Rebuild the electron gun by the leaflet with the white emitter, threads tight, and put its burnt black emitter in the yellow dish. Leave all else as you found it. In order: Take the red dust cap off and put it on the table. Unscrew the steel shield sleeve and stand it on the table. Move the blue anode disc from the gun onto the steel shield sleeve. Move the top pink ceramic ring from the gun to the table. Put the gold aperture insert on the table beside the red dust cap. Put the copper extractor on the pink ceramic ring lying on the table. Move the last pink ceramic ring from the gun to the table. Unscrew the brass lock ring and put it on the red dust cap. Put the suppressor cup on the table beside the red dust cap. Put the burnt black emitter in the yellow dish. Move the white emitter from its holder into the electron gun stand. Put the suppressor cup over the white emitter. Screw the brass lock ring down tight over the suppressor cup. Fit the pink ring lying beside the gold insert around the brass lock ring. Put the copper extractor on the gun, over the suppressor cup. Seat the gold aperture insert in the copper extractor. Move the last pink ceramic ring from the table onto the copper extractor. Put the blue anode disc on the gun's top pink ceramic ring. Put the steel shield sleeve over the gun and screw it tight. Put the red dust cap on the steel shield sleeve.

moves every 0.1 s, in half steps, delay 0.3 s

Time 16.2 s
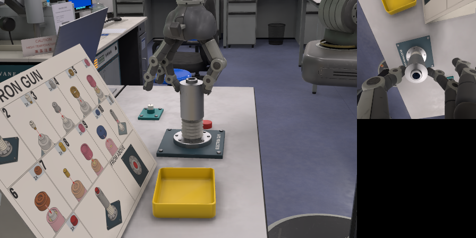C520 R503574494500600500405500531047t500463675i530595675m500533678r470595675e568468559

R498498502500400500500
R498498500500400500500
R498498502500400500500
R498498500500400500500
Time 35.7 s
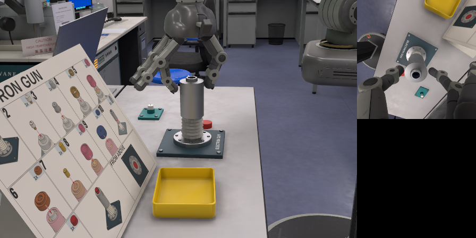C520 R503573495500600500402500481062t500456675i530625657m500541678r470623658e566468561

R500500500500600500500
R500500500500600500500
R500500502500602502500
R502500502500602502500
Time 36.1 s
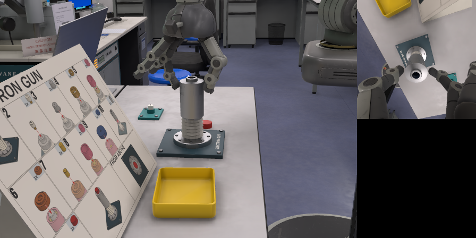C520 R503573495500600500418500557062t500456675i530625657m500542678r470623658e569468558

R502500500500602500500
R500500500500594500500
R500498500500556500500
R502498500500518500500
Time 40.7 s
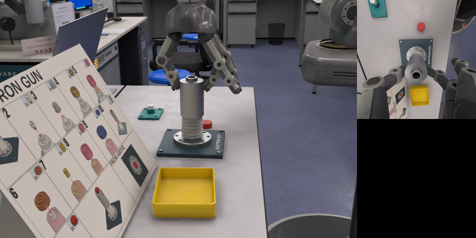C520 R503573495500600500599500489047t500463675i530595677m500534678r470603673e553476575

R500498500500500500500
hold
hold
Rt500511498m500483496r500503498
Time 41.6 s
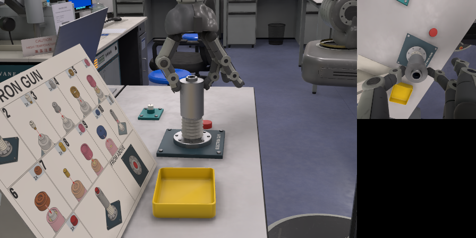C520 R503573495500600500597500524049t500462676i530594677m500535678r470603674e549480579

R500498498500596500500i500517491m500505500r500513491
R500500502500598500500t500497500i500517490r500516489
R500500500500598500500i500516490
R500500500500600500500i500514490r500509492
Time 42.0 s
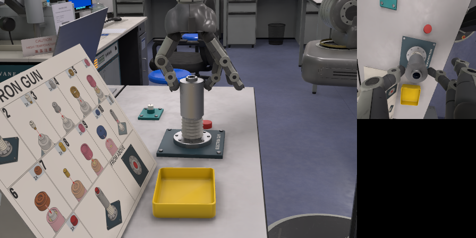C520 R503573494500600500600500492056t500459676i530596676m500538678r470605672e552477576

R500500500500600500500i500512491r500507494
R500500500500602500500i500507494
R500498500500602500500i500504496
R500498500500602500500r500501499
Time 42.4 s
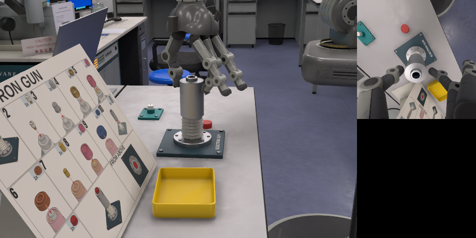C520 R503573494500600500566500425062t500456676i530617664m500542678r470619662e556474573

R500500502500600500500e512494488
R500500502500600500500
R500500500500602500500
R500498500500602500500
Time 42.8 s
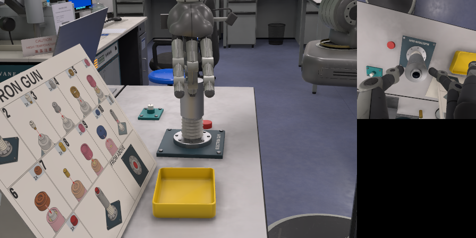C520 R503573494500600500493500400062t500456676i530624658m500542678r470624657e560472569

R500500500500600500500
R500500502500600500500
R500498502500602500500
R500498500500602500500
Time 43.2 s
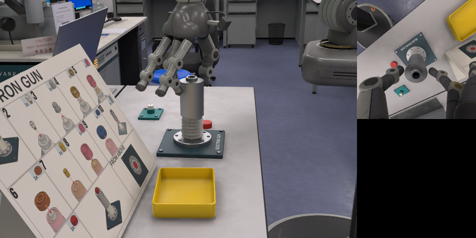C520 R503573494500600500424500435062t500456676i530624657m500542678r470625657e563470565

R500500500500602500500
R500500502500600500500
R502500502500600502500
R502500500500602502500
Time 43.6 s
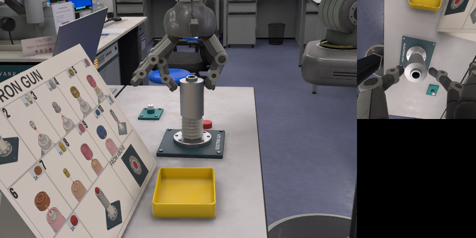C520 R503573495500600500400500509062t500456676i530624657m500542678r470625657e566469561

R502500500500602500500e510496490
R500500500500602500500
R500500502500602500500
R502500500500600500500
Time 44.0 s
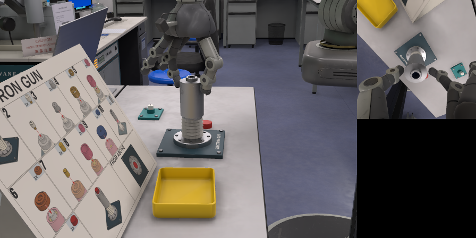C520 R503573495500600500436500577062t500456676i530624657m500542678r470625657e570468558

R502500500500580500500
R500498500500540500500
hold
R500500500
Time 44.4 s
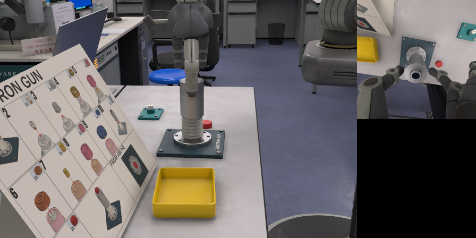C520 R503573495500600500510500599062t500456676i530624657m500542678r470625657e572467555

hold
Rt500505500m500495500
hold
Rt500505500m500495500
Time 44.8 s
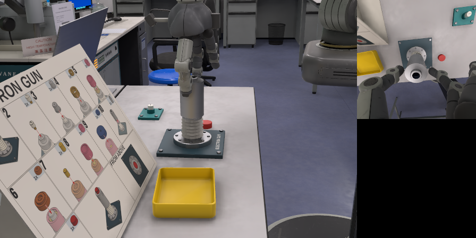C520 R503573495500600500528500596062t500456676i530624657m500542678r470625657e573467554

Rt500505500m500495500
Rt500505500m500495500
Rt500499500m500495500
Rt500506499i500498502m500490498r500498502
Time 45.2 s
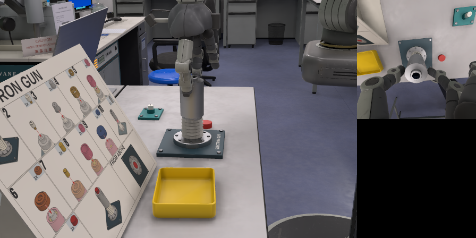C520 R503573495500600500527500596054t500460676i530624657m500537678r470625657e573467554

Rt500513497i500494505m500480494r500493506
Rt500521494i500493506m500471490
Ri500492506r500492506
R500498500500482500500t500521494i500492506m500470490r500492506
R500498500500440500500i500492506r500492506
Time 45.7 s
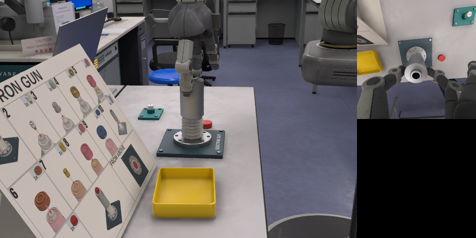C520 R503573495500600500527500596049t500462676i530621660m500534678r470621660e573467554

R500498502500410500500t500520495i500492505r500492505
R500498502500400500500i500492505r500492505
R500498502500400500500i500492505r500492505
R500498502500400500500i500492505r500492505
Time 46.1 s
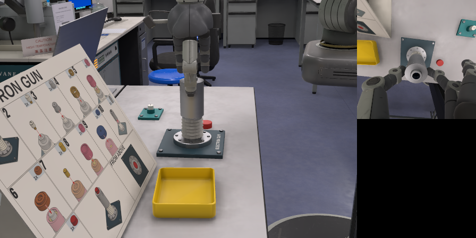C520 R503573495500600500497500600048t500463675i530612667m500534678r470612667e572467555

R500498502500400500500i500492505r500492504
R500498502500400500500
R500498502500400500500
R500498502500400500500r500496502
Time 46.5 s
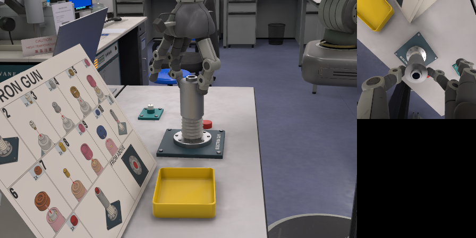C520 R503573495500600500428500569048t500463675i530602673m500534678r470602673e569468558

R500498502500400500500e480506521
R500498502500400500500
R500498502500400500500
R500498500500400500500
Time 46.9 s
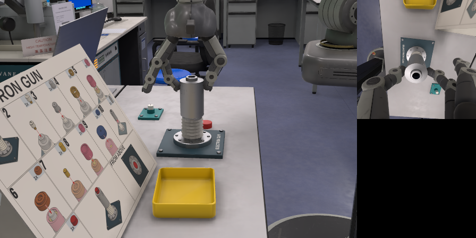C520 R503573494500600500400500498048t500463675i530598675m500534678r470597676e566468561

R500498500500400500500
R498498500500400500500
R498498500500400500500
R500498500500400500500
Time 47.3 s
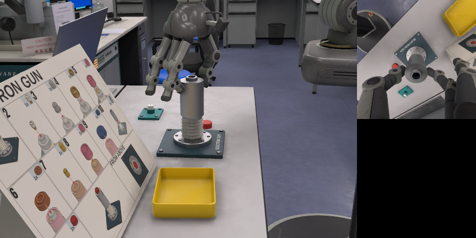C520 R503573494500600500430500428048t500463675i530598675m500534678r470595677e563470565

R500498500500400500500
R498498500500400500500
R498498500500400500500
R500498500500400500500e480514519
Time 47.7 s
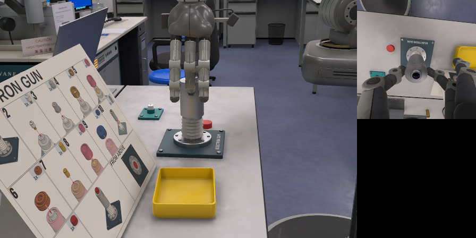C520 R503573494500600500501500400048t500463676i530598675m500534678r470595677e560471569

R500498500500400500500
R500498500500406500500
R500498500500420500500
R500498500500432500500
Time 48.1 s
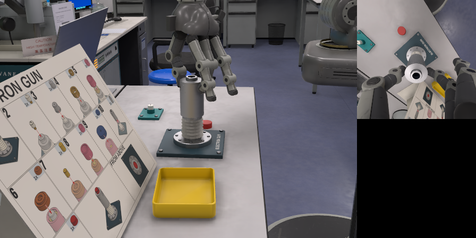C520 R503573495500600500571500429048t500463676i530598675m500534678r470595677e556474573

R500498500500438500500
R500498500500438500500
R500498500500438500500
R500498500500448500500
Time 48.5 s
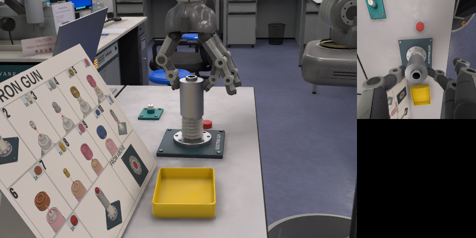C520 R503573495500600500598500482048t500463676i530598675m500534678r470595677e553476575

R502494500500472500500
R502492500
R500488500
R500488500
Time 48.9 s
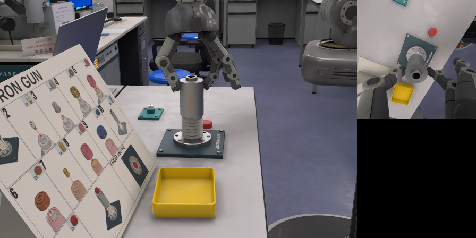C520 R503573495500600500597500524048t500463676i530598675m500534678r470595677e551477577

hold
R502494500
hold
hold
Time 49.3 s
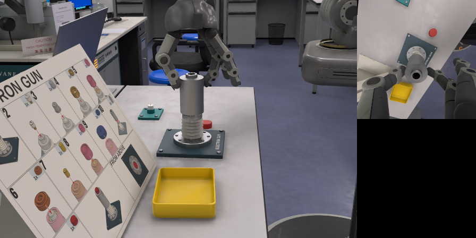C520 R503571495500600500597500524048t500463676i530598675m500534678r470595677e552477577

R500486502
R500472502
R500452502
R500438500
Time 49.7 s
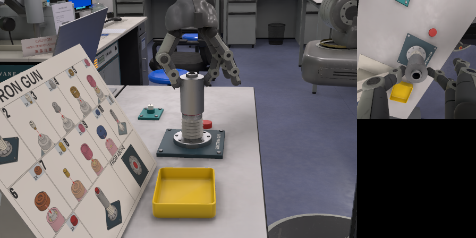C520 R503571495500600500597500524048t500463676i530598675m500534678r470595677e552477577

R502430500
R496430501500502500500e513490498
R470438507500514500500
R441454512500528500500
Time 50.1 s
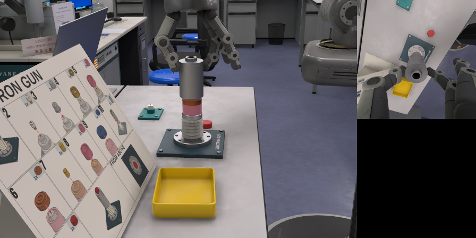C520 R503560495500600500597500524048t500463676i530598675m500534678r470595677e555474577

R418488516502540500500
R405518518502546500500
R405540518500546500500
R410552517500542502500
